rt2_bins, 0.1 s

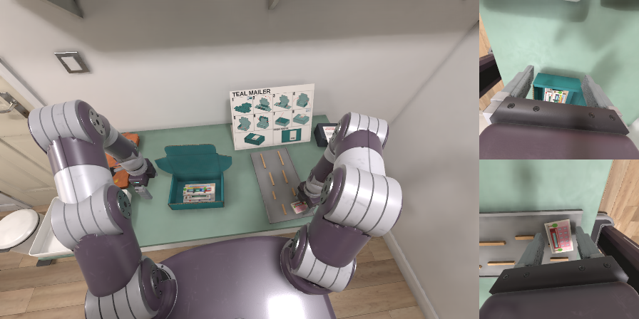R 302 -340 41, -1 1 -100, -98 -17 1, 62. L 457 276 124, 0 0 -100, 99 -13 0, 94. Base. Head -10 54. Camera 14 -13 845, 57 -10 -81, -17 -98 0

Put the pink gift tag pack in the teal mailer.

0 128 128 124 128 128 128 88 128 128 128 128 128 128 0 128 128 128 128 128
